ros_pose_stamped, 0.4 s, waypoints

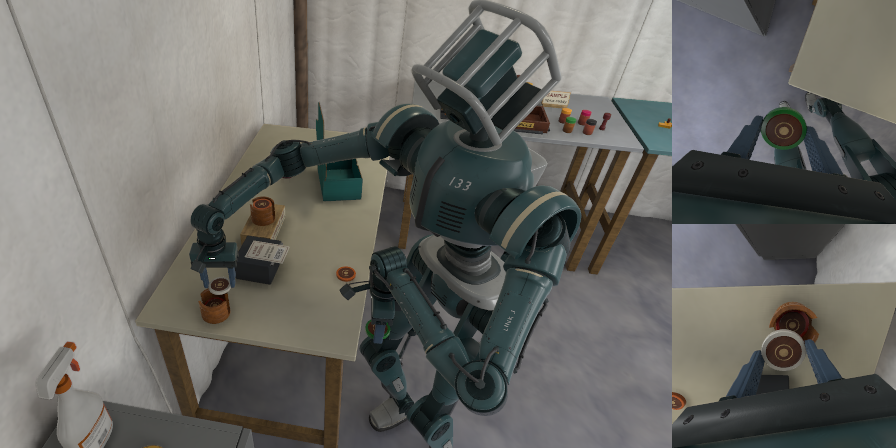R 562 -279 105, -1 1 -100, 88 -47 -1, 58. L 287 58 121, 2 -2 -100, -55 -84 1, 58. Base. Camera 765 632 1011, -41 -67 -62, -86 50 3
right_pose: {position: {x: 0.5620, y: -0.2791, z: 0.1046}, orientation: {x: -0.858, y: -0.513, z: 0.001, w: 0.006}}
right_gripper: {position: 0.0579}
left_pose: {position: {x: 0.2875, y: 0.0578, z: 0.1210}, orientation: {x: 0.958, y: -0.287, z: 0.010, w: 0.007}}
left_gripper: {position: 0.0580}
base: {forward: 0.0000, left: 0.0000, turn_left: 0.000}

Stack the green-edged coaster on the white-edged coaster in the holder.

right_pose: {position: {x: 0.5875, y: -0.2720, z: 0.1007}, orientation: {x: -0.858, y: -0.513, z: -0.003, w: 0.002}}
right_gripper: {position: 0.0540}
left_pose: {position: {x: 0.2876, y: 0.0580, z: 0.1210}, orientation: {x: 0.958, y: -0.287, z: 0.010, w: 0.007}}
left_gripper: {position: 0.0539}
base: {forward: -0.0006, left: -0.0002, turn_left: 0.000}
